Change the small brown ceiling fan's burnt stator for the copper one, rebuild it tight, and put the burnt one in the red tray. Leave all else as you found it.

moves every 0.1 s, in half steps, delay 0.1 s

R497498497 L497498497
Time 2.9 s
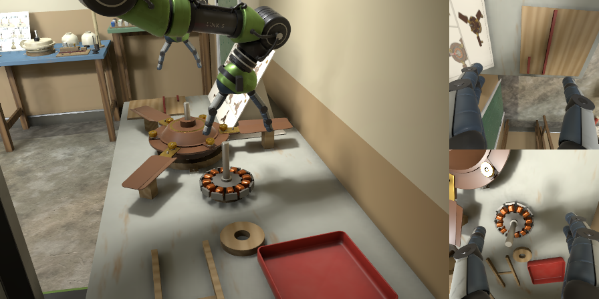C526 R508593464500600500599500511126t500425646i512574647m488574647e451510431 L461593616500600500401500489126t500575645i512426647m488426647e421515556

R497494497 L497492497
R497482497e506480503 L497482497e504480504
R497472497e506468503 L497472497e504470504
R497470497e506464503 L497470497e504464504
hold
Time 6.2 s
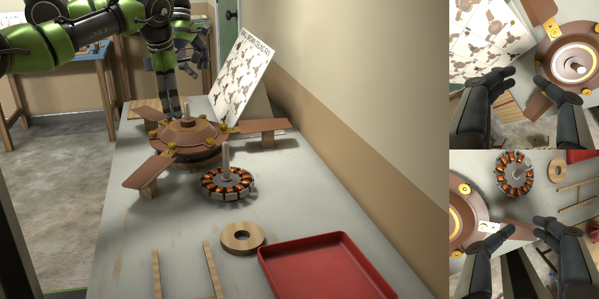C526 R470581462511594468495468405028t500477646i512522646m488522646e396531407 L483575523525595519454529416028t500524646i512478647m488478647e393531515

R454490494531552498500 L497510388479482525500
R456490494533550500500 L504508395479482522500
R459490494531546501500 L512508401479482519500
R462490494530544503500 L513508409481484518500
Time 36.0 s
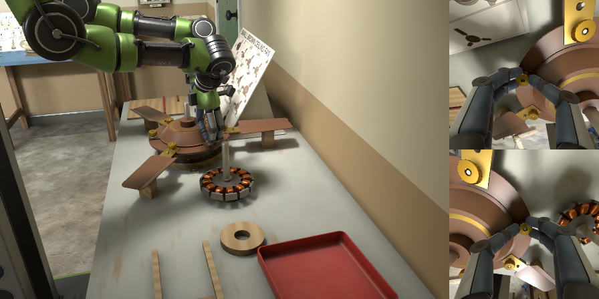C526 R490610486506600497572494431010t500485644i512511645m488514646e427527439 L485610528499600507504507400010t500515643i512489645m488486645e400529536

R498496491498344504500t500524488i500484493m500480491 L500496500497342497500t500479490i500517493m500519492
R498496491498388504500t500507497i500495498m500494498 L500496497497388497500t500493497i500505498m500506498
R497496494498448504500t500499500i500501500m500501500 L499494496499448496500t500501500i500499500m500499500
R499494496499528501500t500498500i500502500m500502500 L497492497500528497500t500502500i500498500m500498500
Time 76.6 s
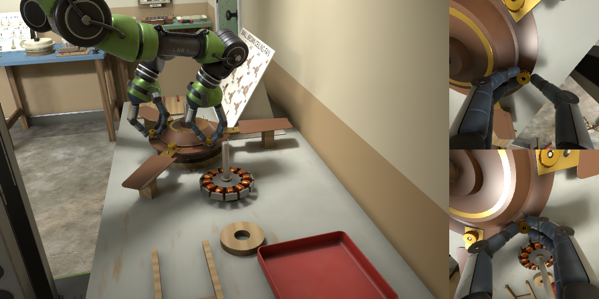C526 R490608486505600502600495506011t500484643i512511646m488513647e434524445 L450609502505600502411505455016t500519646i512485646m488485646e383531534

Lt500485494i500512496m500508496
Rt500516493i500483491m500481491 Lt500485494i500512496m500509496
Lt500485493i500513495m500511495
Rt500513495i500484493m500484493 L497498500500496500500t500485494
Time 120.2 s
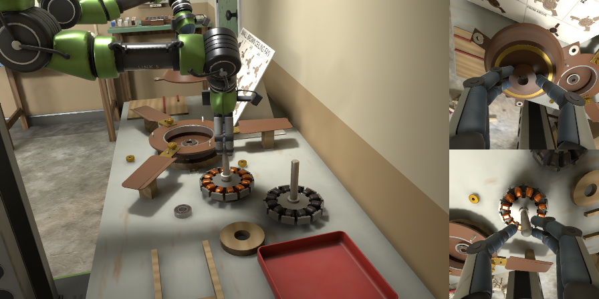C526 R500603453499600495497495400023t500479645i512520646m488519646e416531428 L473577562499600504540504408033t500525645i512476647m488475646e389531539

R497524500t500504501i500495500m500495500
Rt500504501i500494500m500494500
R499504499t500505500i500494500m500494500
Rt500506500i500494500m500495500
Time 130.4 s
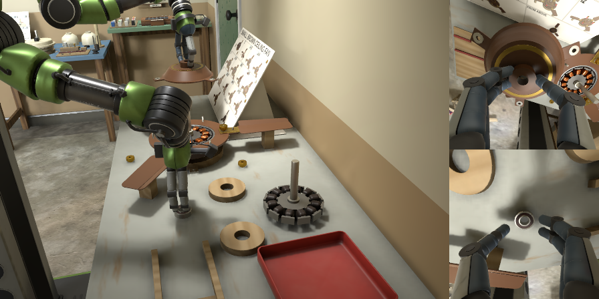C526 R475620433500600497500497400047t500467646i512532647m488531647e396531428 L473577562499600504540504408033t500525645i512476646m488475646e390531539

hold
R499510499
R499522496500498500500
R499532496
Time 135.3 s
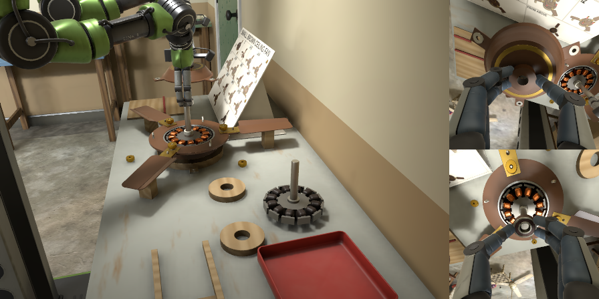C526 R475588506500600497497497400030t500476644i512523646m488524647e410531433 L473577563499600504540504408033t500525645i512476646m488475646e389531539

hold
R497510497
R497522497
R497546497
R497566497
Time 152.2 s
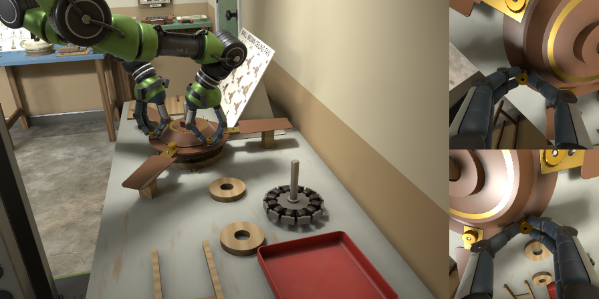C526 R490609486506600500600494498012t500485645i512514646m488514647e433525444 L451609502496600503582505443011t500514645i512486646m488485647e362530542

R501498501500624500500t500515494 L494500497500622500500t500485494i500510496
R501498501500644500500t500518492i500486494m500485493 L494500497499640499500t500482492i500511496m500516493
R501498501501656499500t500520491i500485494m500483493 L494500497497652500500t500480491i500513495m500518492
R501498501501664499500t500521490m500483493 L493498498497660500500t500478490m500519492
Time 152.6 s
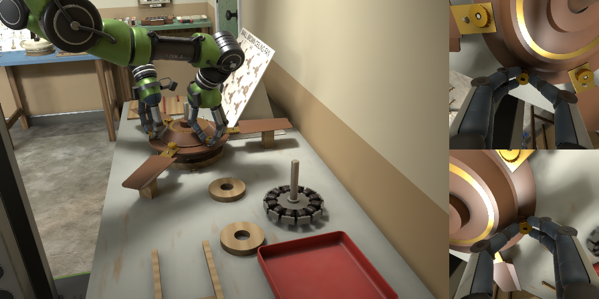C526 R490609486505600496579493439012t500485645i512513646m488514646e427527439 L451609502499600506533506406011t500515645i512487645m488486646e367531538

R503498500501668499500 L493498498499662501500
R501498499503668500500 L494498500499662501500
R501498499503662497500 L494500503500658503500
R501498499503652497500t500518492i500488495m500485494 L494500503500648503500t500482492i500511495m500516493
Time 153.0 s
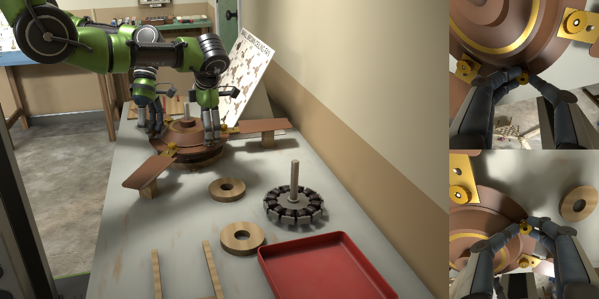C526 R491609486500600493503493400011t500485645i512513646m488514646e416530434 L450609501504600505451506413011t500515645i512487645m488486646e377532535

R501498499503614497500t500508497i500495498m500494498 L496498501500610503500t500492497i500505498m500507497
R500498500503564497500t500499500i500501500m500501500 L497498503501562504500t500501500i500499500m500499500
R497496500503494497500t500498500i500502500m500502500 L499496501500494503500t500502500i500498500m500499500
R497492500500430497500t500497500i500503500m500503500 L500492500501432501500t500503500i500498500m500498500
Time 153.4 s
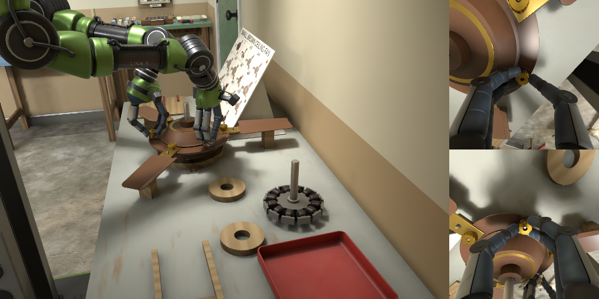C526 R491609486496600495449494415015t500483645i512515646m488515647e412531432 L450609502505600502412505453014t500516645i512485646m488484647e383531534

R496488501501384499500t500497500i500503500m500503500 L501490499500386500500t500503500i500497500m500497500
R496486501501356499500 L500488497500360500500t500503500i500497500
R494488503503344500500 L500490497500348500500i500498500
R496492501503338500500 L500492497500344500500m500499500
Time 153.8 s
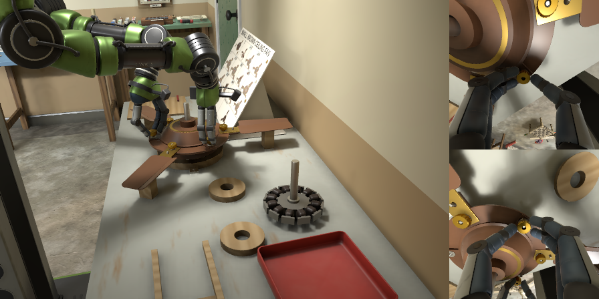C526 R491608486501600493503493400021t500479645i512518646m488518647e417530434 L451608502503600505450506413021t500520645i512482646m488481647e375531536

R494496500501336501500i500501500m500502500 L501496499499342499500t500501500i500498500m500499500
R496498498500336503500i500502500 L501498499499342499500i500498501m500499500
R496500498500342503500t500499500 L500502500497348497500
R496504498498356504500 L501504499499360496500
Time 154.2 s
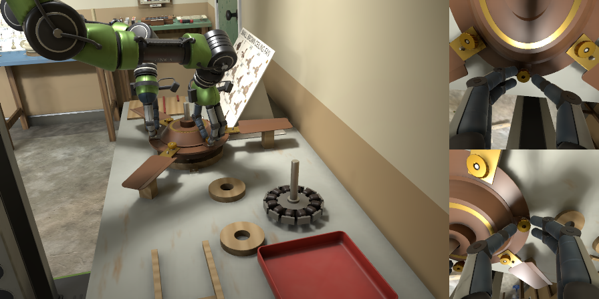C526 R490608486506600497578493438023t500479645i512519646m488520647e428527440 L451607502497600506531507405023t500521645i512480646m488480647e365530539

R494506497498370504500t500502501i500498501m500496500 L501506499499376496500t500497500i500503500m500504500
R494506497498406504500t500504501i500496501m500495500 L503506497499410496500t500496500i500505500m500505500
R497506497499442501500t500505500i500496500m500495500 L502506496499444496500t500496500i500505500m500505500
R499504499499472501500t500506500i500494500m500494500 L500504497499472496500t500496500i500505500m500505500
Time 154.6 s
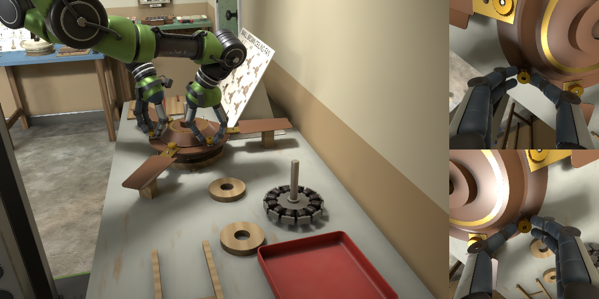C526 R490609486506600500600494498018t500482646i512517647m488516647e433524445 L451608502495600503581506442018t500518645i512483647m488483647e362530542

R499502499500490500500t500501500i500499500m500494500 L499502499500490497500t500496500i500501500m500501500
R499500499500524500500t500508497i500494498m500494498 L499500499500524500500t500498499i500503499m500504499
R499502501500562500500t500516492i500487494m500488494 L497502497500562500500t500490495i500510496m500510496
R499502501500598500500t500523488i500482492m500482491 L497502497500594500500t500482491i500516493m500517493
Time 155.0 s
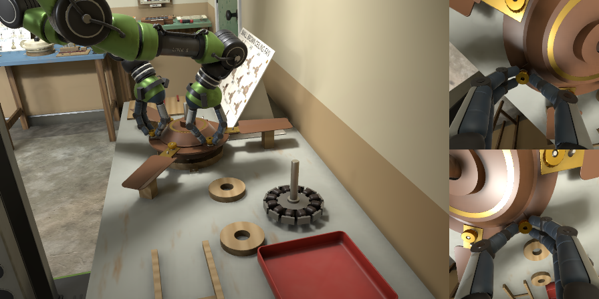C526 R490609486506600500600494500014t500484646i512515647m488514647e433525444 L451609502496600503582505444015t500516645i512485647m488484647e362530542

R500500503500624500500t500520491i500485494m500484493 L496500496500620500500t500478489i500518492m500518492
R501498501500644500500t500521489i500484493m500483492 L494500497499638499500t500479490i500516494
R501498501500656500500t500521490 L494500497497652500500i500515494
R501500501501664499500i500485494 L494500497497658500500
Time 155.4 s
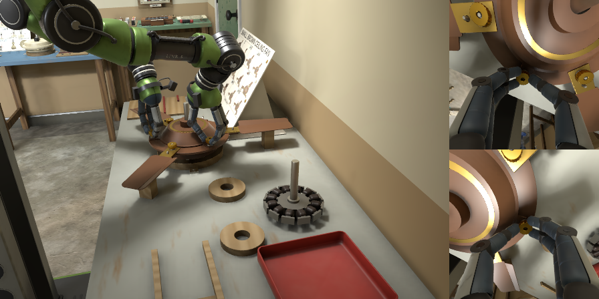C526 R490609486505600496580494440011t500485644i512513646m488514646e427527439 L451609502498600506534506406011t500515644i512487646m488486646e366531538

R503500500501668499500 L494498500499662501500
R501498499501668499500 L494498500499662501500
R501498499503664497500 L496500501500658503500
R501500499503656497500t500519491i500487495m500485494 L496500501500650503500t500481492i500513495m500515494
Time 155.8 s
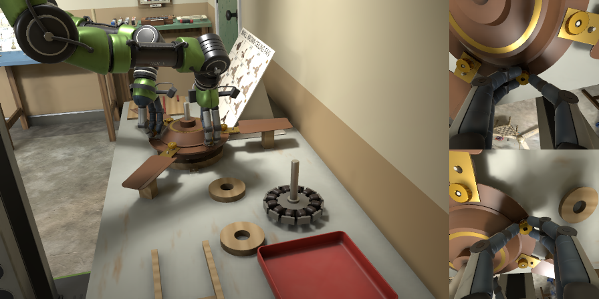C526 R491609486500600492505492400011t500485645i512513646m488513646e416530434 L450609502504600505452506412011t500515644i512487646m488486646e377532535

R501498499504618496500t500509497i500494498m500493498 L496498501500614503500t500491497i500506498m500507498
Rt500499500i500501500m500501500 Lt500501500i500499500m500499500
R497496500503500497500t500498500i500502500m500501500 L497496500500500503500t500502500i500498500m500499500
R497492500501436499500t500498500i500502500m500503500 L499492499501438501500t500503500i500498500m500498500
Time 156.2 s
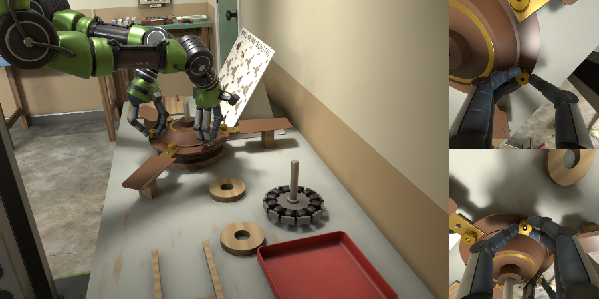C526 R491609486497600495448494415015t500483645i512515646m488515647e411531432 L450609502505600502412506453014t500517645i512485646m488484647e382531534

R496488501500386500500t500497500i500503500m500503500 L501490499501390501500t500503500i500498500m500498500
R496486501500358500500 L501488499500362500500
R496488501501344499500 L500490497500348500500t500500499m500499499
R496490501503338500500 L500492497499342499500t500499500i500497500m500498500
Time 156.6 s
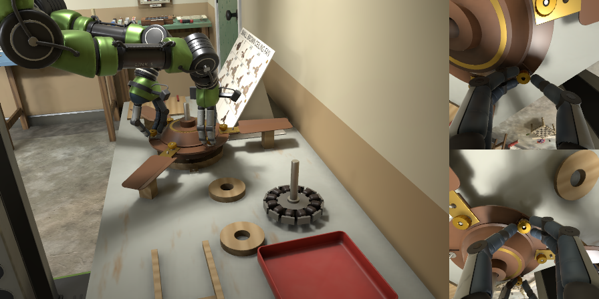C526 R490608486500600493501493400021t500480645i512518646m488518647e417530434 L451608502503600505448506415020t500520645i512483646m488482647e375531536

R494494500501336501500m500501500 L501496499499340499500t500501501
R496496498500336503500i500501500m500502500 L501498499497342497500t500502501m500498500
R496500498500342503500i500502500 L501500499497348497500i500498500
R496504498500354503500t500499500 L501504499499360496500
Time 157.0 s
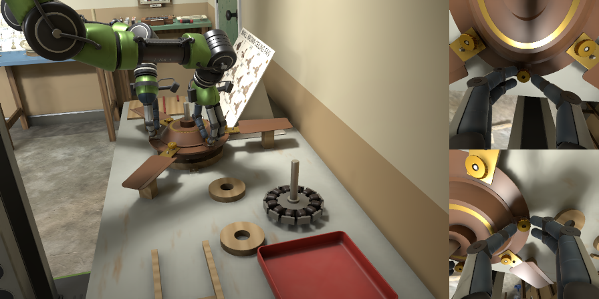C526 R490608486506600496577493436022t500480645i512518646m488519647e427527440 L451607502497600506530507405022t500520645i512481646m488481646e365530539

R494508497498368504500t500501500i500498500m500497500 L501506499499374496500t500498500i500502500m500502500
R494508497498402504500t500504500i500496500m500495500 L503508497499406496500t500496500i500505500m500504500
R497506497498438504500m500495500 L500506497499440496500m500504500
R499504499499468501500t500504501i500496501m500495500 L500504497499470496500t500496500i500505500m500505500
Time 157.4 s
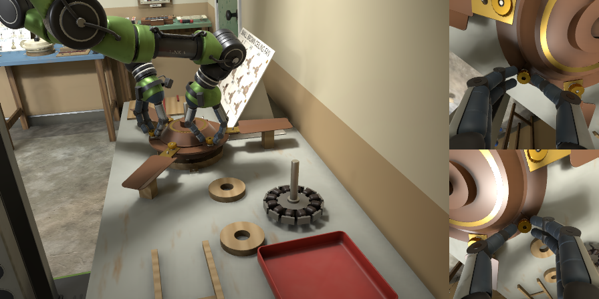C526 R490609486506600500600494497018t500482645i512517646m488517647e433525445 L451609502495600504581506441018t500518645i512483646m488483646e362530542

Rt500499500i500501500m500495500 Lt500496500i500502500m500499500
R497502500500522500500t500505498i500495498m500495498 L499502499500520500500t500498499i500502499m500502499
R499500501500560500500t500514493i500489495m500489495 L497502497500558500500t500490496i500509497m500509497
R499500501500596500500t500522489i500483493m500484492 L496502498500592500500t500485493i500513495m500514495
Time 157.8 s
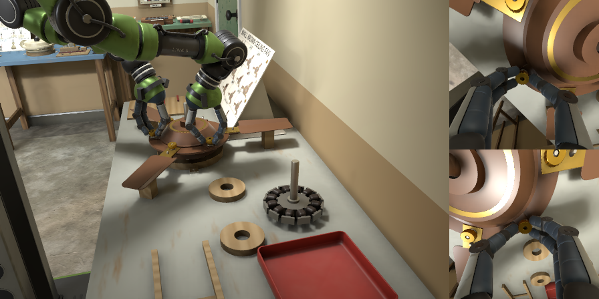C526 R490609486506600500600494501015t500483645i512516646m488514647e434524445 L451609502496600503583505444015t500516645i512484646m488483646e362530542

R499500501500622500500t500518492i500487495m500486494 L494500497500618500500m500512496
R500498503500642500500t500519491i500486494m500484493 L494500497500636500500t500483492i500513495m500513495
R501498501501654499500t500520491i500485494 L494500497497650500500t500480490i500513494m500515494
R501498501501662499500 L494500497497658500500t500479490i500514494
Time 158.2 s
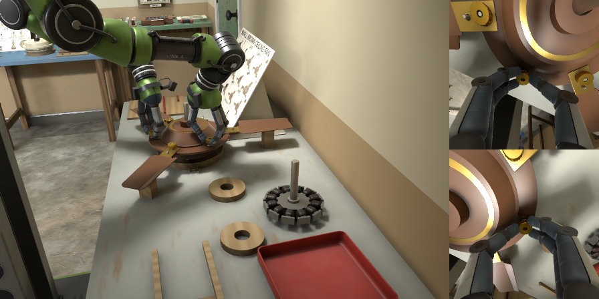C526 R490610486505600496581493442012t500485644i512514645m488513646e427527439 L451609502498600506536507407012t500515644i512487646m488486646e366531538

R503498500501668499500i500486494 L493498498496662501500t500480490
R503498500503668500500 L494498500497664503500
R503498500503664500500 L494498503500658503500
R501498499503656497500t500519492i500487495 L494498503500652503500t500481491i500513494
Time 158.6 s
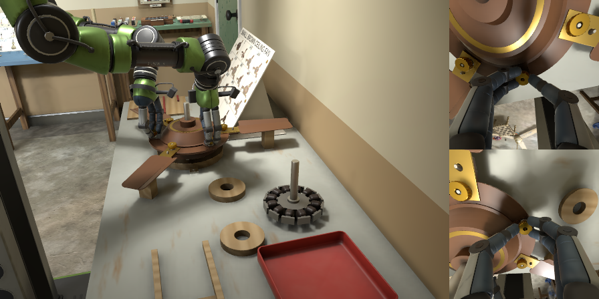C526 R491610486500600493507493401012t500485644i512513645m488513646e417530434 L450609501504600505454506411011t500515644i512487646m488486646e377532535

R501498499503624497500t500509497i500494498m500492498 L496498501500618503500t500491496i500506497m500507497
Rt500499500i500501500m500501500 Lt500501500i500500501m500500501
R500496500502508496500t500499500i500501500m500502500 L499496501500508503500t500502500i500499500m500499500
R497492500500444497500t500498500i500502500m500503500 L500492500501448501500t500503500i500498500m500498500
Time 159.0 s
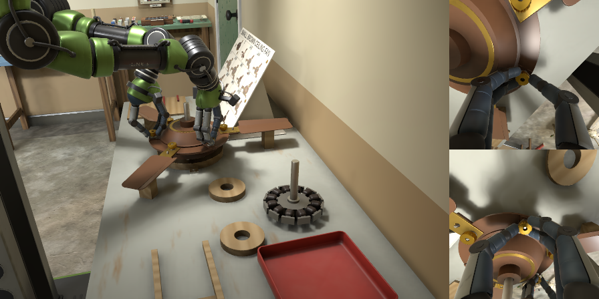C526 R491610486496600495448494415015t500483644i512515646m488515647e412531432 L450609502505600502412505452014t500517644i512485646m488484647e382531534

R496488501500394497500i500502500 L501490499501400501500i500498499m500498499
R496486501501364499500 L500488497501368501500
R496488501503348500500t500500499 L500488497500352500500
R496490501503340500500 L499492499499344499500m500499500
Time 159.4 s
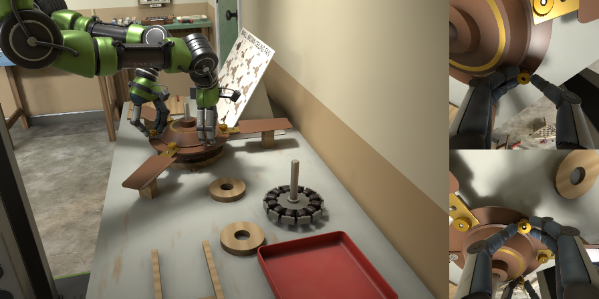C526 R490608486500600493497493400019t500481645i512517646m488517647e417530434 L451608502503600505445506416018t500519644i512484645m488482646e376531536

R494494500501336501500 L500494500499342499500i500497501m500498501
R496496498501336501500 L500498500499342499500t500502501
R496500498500340503500t500500501i500502500m500503500 L501500499499346499500i500497501
R497502497500352503500t500499501 L501504499499358496500t500502501m500499500
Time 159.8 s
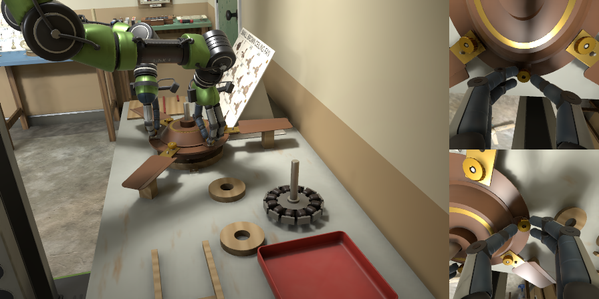C526 R490608486506600496574493433019t500481644i512517646m488517647e427527439 L451607502497600506526507404021t500520645i512481646m488481646e366530539

R497506497498364504500t500497502i500501501m500499500 L501508499499370496500i500500501m500501500
R497508497498394504500t500503501i500497501m500495500 L503508497497398494500t500496500i500505500m500505500
R496508498499432501500 L502508496499434496500
R496504498499466501500t500505500i500495500m500495500 L502504496499466496500t500496500i500506499m500505500
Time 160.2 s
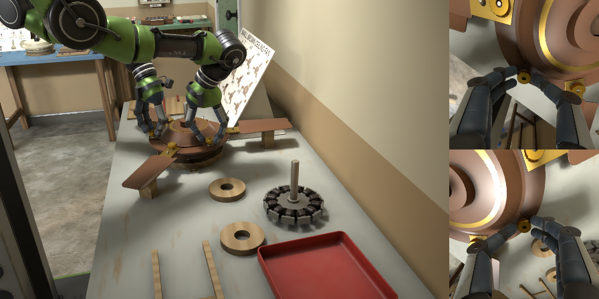C526 R490609486506600500600494496019t500481646i512517647m488516647e433524444 L451609502495600503580506440019t500519645i512483647m488483647e362530542

Rt500501500i500494500m500495500 Lt500496500i500505500m500501500
Rt500505498i500495498m500496498 Lt500496499i500504499m500505499
R499502499500498500500t500514494i500489495m500489495 Lt500488495i500510496m500512496
Rt500521490i500483492m500483492 Lt500481490i500517492m500518492
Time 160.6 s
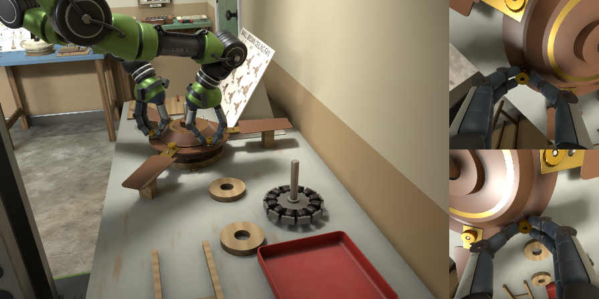C526 R490609486506600501600494505014t500483645i512515647m488514647e434524445 L451609502496600503585505448014t500516645i512485647m488484647e362530542

R499500499t500521489i500482492m500482492 Lt500480490i500518492m500519492
Lt500484492i500514494m500516493
R499498499500522500500t500520491 L496500498500522500500t500485493
R500498500500556500500 L496500498501554501500
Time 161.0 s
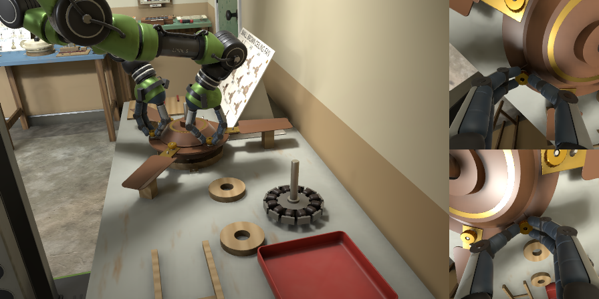C526 R490610486506600501600494506011t500485644i512514646m488514646e434524445 L451609502496600503585505448011t500514644i512486646m488485646e362530542

R500498500500590500500 L496500498500586500500m500515494
R500500500500622500500 L494500497500616500500t500486494i500511496m500512495
R501500501500644500500 L494498497499640499500t500483492i500512495m500514494
R501498501500660500500 L494498497497654500500t500481491i500513494m500515493
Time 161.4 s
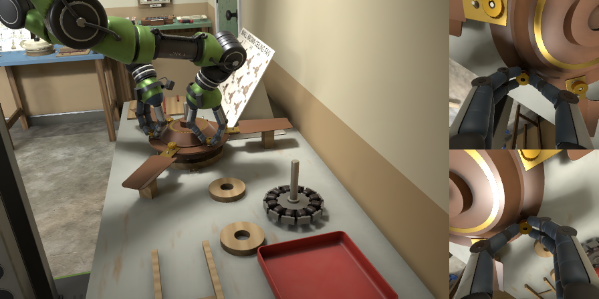C526 R490610486506600497592494461011t500485644i512513646m488513646e430526441 L451609502497600506555506417012t500516644i512487646m488486646e364530539

R501498501501666499500 L494500497497662500500t500480490i500514494m500516493
R503498500503668500500 L494498497499664501500
R501500499503668500500 L494498500499664501500t500480491
R501498499504664499500 L494498500500658503500
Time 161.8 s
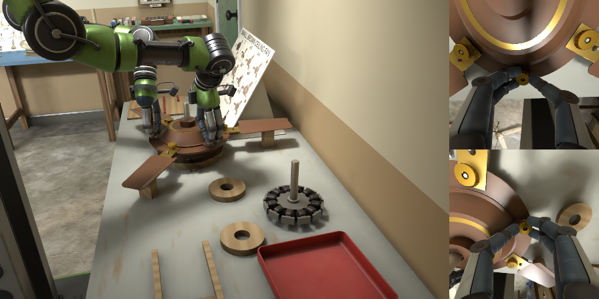C526 R490610486502600493530493405011t500485644i512513646m488513646e419530435 L450609502503600506474506404011t500515644i512487645m488486646e374531536

R501500499503658497500t500520491i500486494m500484493 L496498501498650504500t500481492
R501498499503624497500t500510496i500493497m500492497 L496498501500618503500t500491497i500507498m500508498
Rt500499500i500501500m500500501 Lt500501500i500500501m500500501
R499496501503508497500t500498500i500501500m500501500 L497496500501508501500t500501500i500498500m500499500
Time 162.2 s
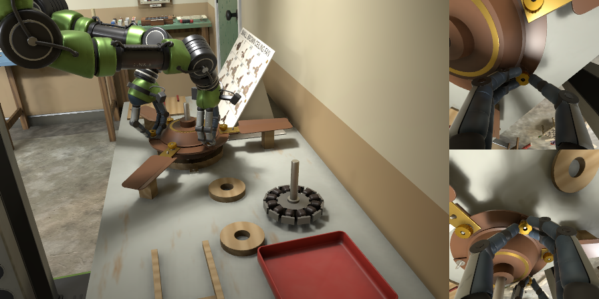C526 R491610486496600494454493412013t500484645i512514646m488514646e412531432 L450609502506600502415506447012t500516644i512487646m488485646e382531534

R497492500500444497500t500498500i500502500m500503500 L499492499501446501500t500502500i500498499m500498499
R496490501500396497500t500497500i500503500m500503499 L500490497501398501500t500502500i500498499m500498499
R496486501500364500500 L501488499500368500500
R496488501503348500500 L499488499499354501500
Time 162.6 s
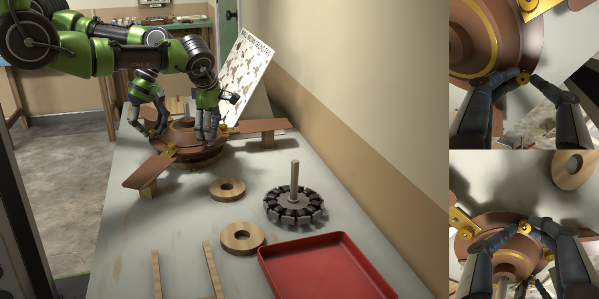C526 R491609486499600493478493403020t500480645i512517646m488517646e414531433 L450608501504600504431506428018t500519644i512484646m488482646e378532535

R496490501503340500500 L500490500497346500500
R494494500501336501500i500501500m500501500 L500494500499342499500i500497500m500498500
R494496500501336501500i500502500m500502500 L501498499499340499500t500501500
R496500498500340503500i500502500 L501502499499346499500t500502501i500497501
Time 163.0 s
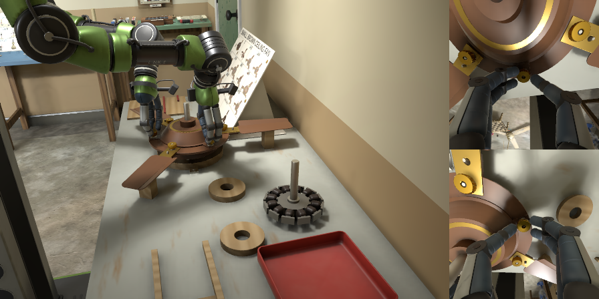C526 R490608486505600495558493419022t500479645i512518646m488518646e424528438 L451607502499600506505506400020t500519644i512482646m488482646e368531538

R496504498500352503500m500502500 L501504499497358497500
R497506497498364504500t500499501i500500501m500501501 L501508499499370496500
R494508497498394504500t500503501i500496501m500497501 L503508497499398496500t500496500i500504500m500504500
R496506498498432504500i500495500 L500508497499434496500i500505500
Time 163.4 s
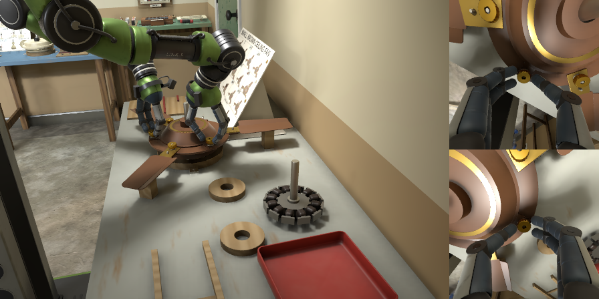C526 R490609486507600500598493483024t500479645i512520647m488520646e433525444 L451608502495600504572507431023t500521645i512480647m488481646e362530541

R496504498499464501500t500505500i500494500m500495500 L500504497499464496500t500495500i500505500
R499502499500484500500t500506500i500494500m500494500 Lt500496500i500505500m500501500
R499500499500514500500t500501500i500499500m500494500 L499500499501512499500t500497499i500503499m500503499
R500500500500552500500t500505498i500494498m500496499 L497500497500550500500t500489495i500510496m500510497
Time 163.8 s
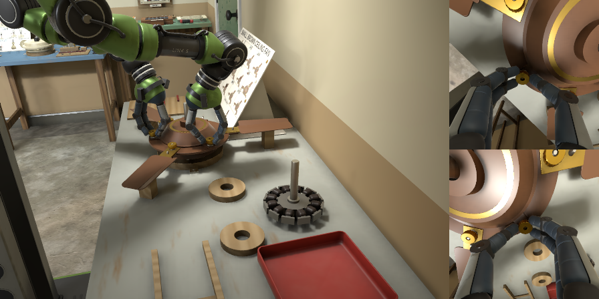C526 R490609486506600501600494506015t500483646i512516648m488515647e434524445 L451609502496600502585505448015t500516646i512484647m488483646e362530542

R499500501500588500500t500514493i500488494m500490495 L497502497500584500500t500481490i500516493m500516494
R499500501500616500500t500521490i500483493m500485493 L497500497500614500500t500480490
R499500501500638500500t500522489i500483492m500484492 L494500497500634500500m500514494
R501498501500652500500t500522489i500483492m500483492 L494498497499650499500t500480491i500515494m500515494
